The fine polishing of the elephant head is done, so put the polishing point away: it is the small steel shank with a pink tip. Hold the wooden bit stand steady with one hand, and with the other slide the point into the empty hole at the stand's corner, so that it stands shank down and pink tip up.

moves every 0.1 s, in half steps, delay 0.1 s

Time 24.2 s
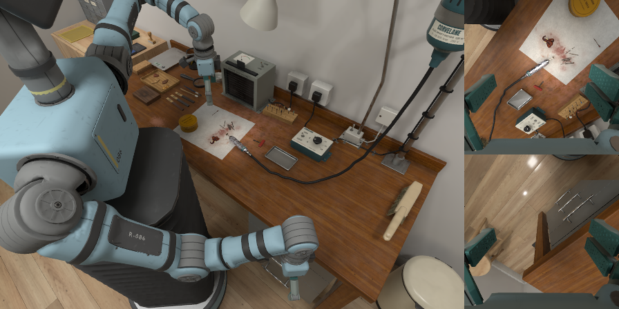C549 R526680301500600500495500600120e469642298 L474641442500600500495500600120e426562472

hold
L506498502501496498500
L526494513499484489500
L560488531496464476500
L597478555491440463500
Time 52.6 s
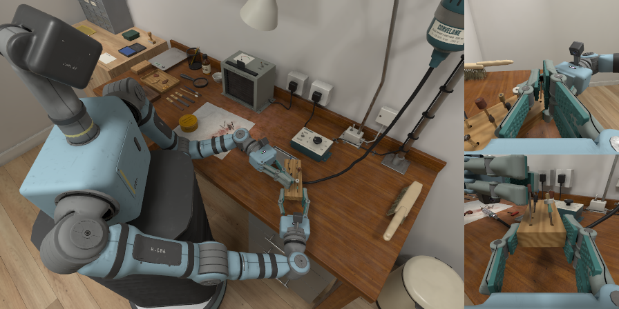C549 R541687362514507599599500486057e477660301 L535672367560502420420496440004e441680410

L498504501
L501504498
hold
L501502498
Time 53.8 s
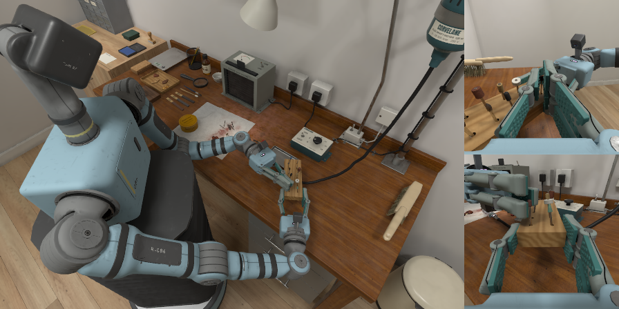C549 R541687362514507599599500486057e477660301 L535676367560502420420496440004e441681409

L498504499
hold
hold
L500500500
L500500500500500500510
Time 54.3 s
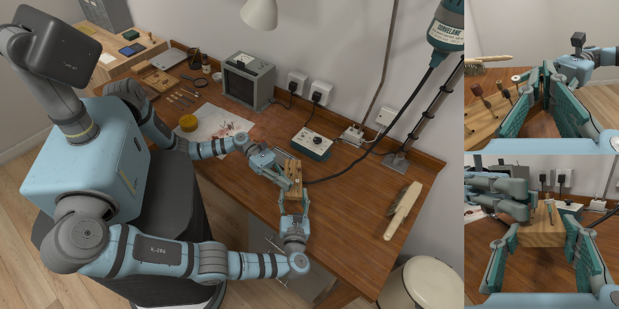C549 R541687362514507599599500486057e477660301 L535677367560502420420496440004e441681409

hold
hold
hold
hold
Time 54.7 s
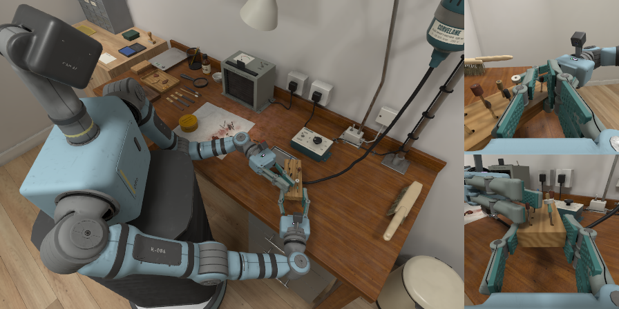C549 R541687362514507599599500486057e477660301 L535677367560502420420496440016e441681409

L497498503
L491498510
L485496519
L481490524500500500540
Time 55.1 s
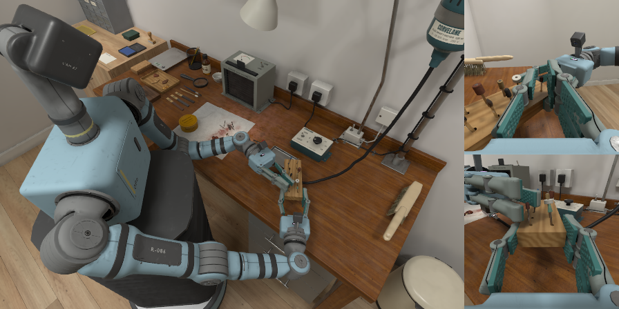C549 R541687361514507599599500486057e477660301 L534677368560502420420496440016e439681411

L481474524500500500540
L486456523502500499540
L506448518511502499540
L527450514521506499536
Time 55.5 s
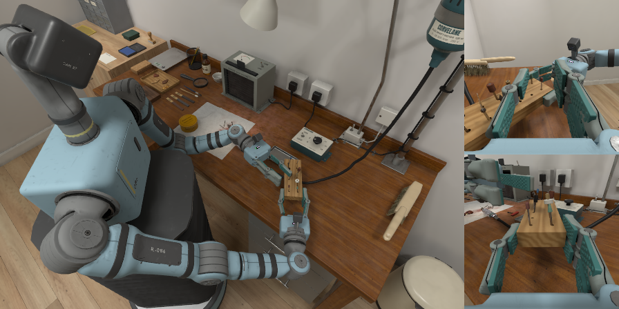C549 R541687362514507599599500486057e477660301 L531670373560504420420497440056e439680417

L553468512535512501500
L570490510547516502500
L570502510554520506500
L561508512558524509500
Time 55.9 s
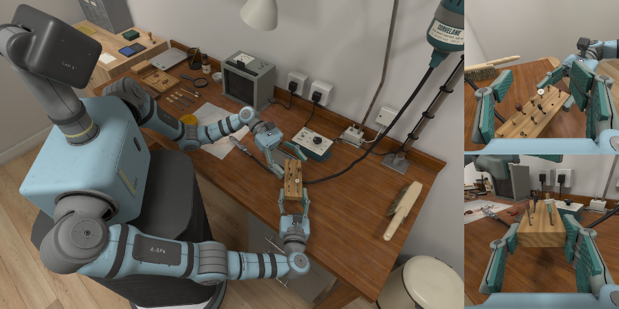C549 R541687362514507599599500486057e477660301 L543665376551528418414513451082e461668418

L541510515555528512500
L523508516552532516500
L504508518549536519500
L489508520546538521500
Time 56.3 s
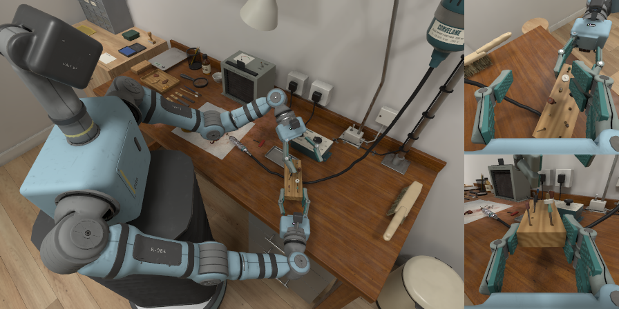C549 R541687362514507599599500486057e477660301 L551667379528562426404518478082e480648414

L474506520541538523500
L466504518536534522500
L469502515526526517500
L478500511517518513500
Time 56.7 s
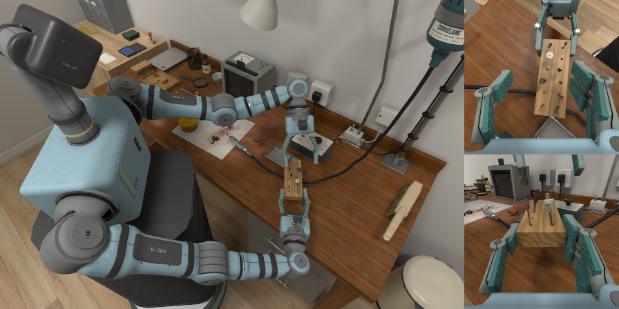C549 R541687362514507599599500486057e477660301 L546669383499582443400505508082e488630410

L489500503
L496500501
hold
hold
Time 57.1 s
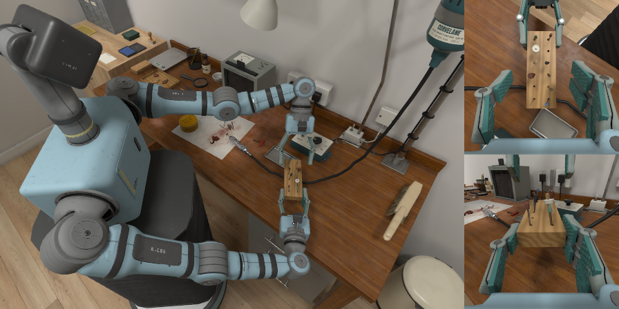C549 R541687362514507599599500486057e477660301 L544669384493584447401500514082e489628409

L499508496
L498518491
L499530487
L498538483500502500500
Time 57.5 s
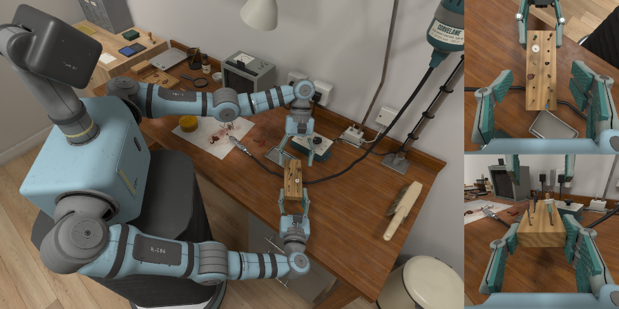C549 R541687362514507599599500486057e477660301 L544671383493585447401500514082e488630408

L497542481
L497540481
L498534485
L497526487
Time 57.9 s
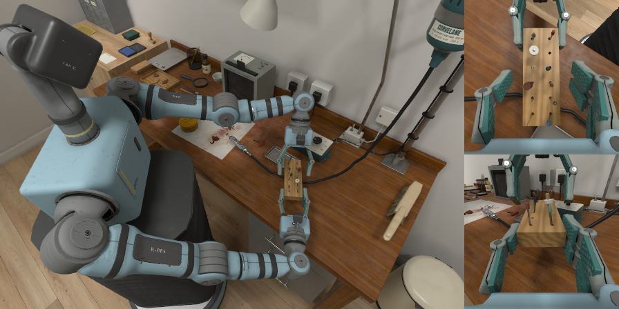C549 R541687361514507599599500486057e477660301 L543680379492584447401499515082e488632406

L499516489
L500510494
hold
hold
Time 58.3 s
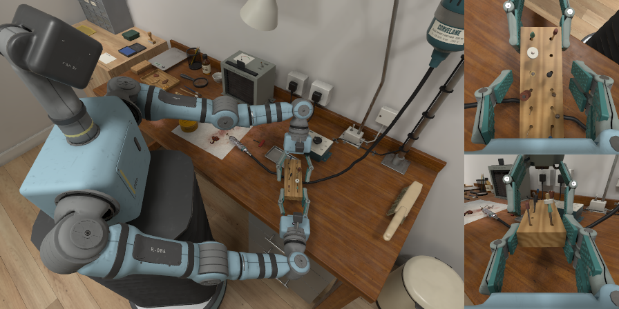C549 R541687362514507599599500486057e477660301 L543684377492584447401500515082e487633405

L500498500500500500466
hold
hold
hold
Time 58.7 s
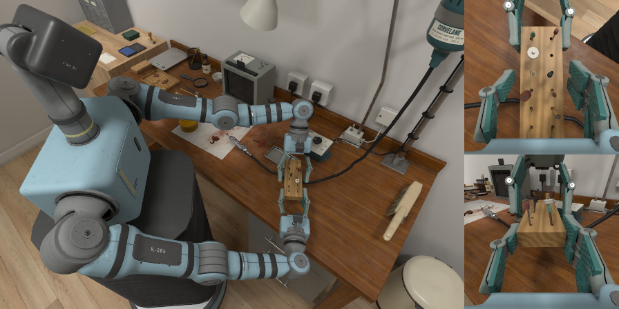C549 R541687362514507599599500486057e477660301 L543684377492584447401500515060e488633405

hold
hold
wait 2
R498498499500500500527
hold
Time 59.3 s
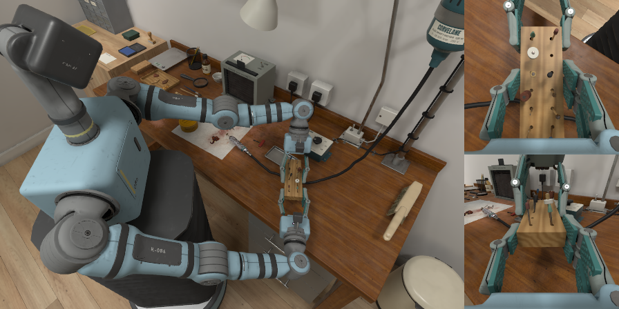C549 R541687361514507599599500486062e477660301 L543684377492584447401500515057e488633405

hold
hold
hold
R500500500
R499500498 L499498504500498500500
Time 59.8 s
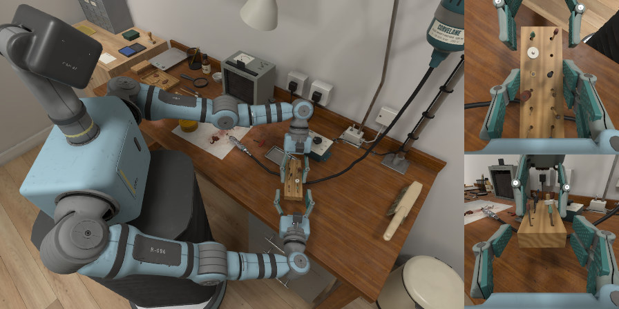C549 R541687361514507599599500486085e477660301 L543684377492584447401500515057e488633405

R499498489 L497496510500494500500
R496498476 L497492520500488500500
R493496463 L496488532500480500500
R491496450 L494484544500474500500
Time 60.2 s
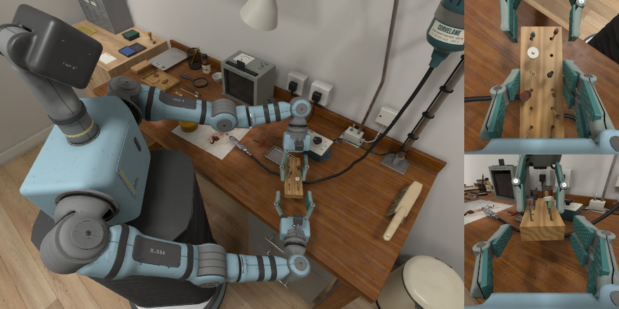C549 R540687358514507599599500486085e475662298 L543683381496585447400500508057e485640408

R489496439 L491480556500468500500
R490496437 L490478561500464500500
R492494444 L492478562498464501500
R493496457 L492478562498464501500
